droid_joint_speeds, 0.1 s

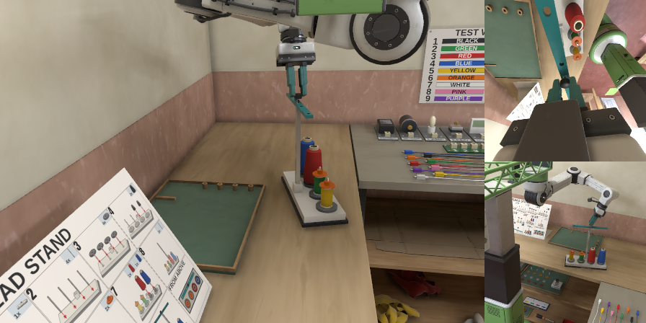R joints 13 102 100 102 -114 -96 -39, 500 -328 316, -11 37 -92, -96 -28 0, 19. Torso joints 558. Base. Camera 426 712 548, 20 -90 -38, -98 -20 -4

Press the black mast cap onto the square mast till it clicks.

[0.01, -0.05, 0.04, 0.01, 0.05, 0.03, -0.02, 1.00, 0.000, 0.000, 0.000, 0.00]
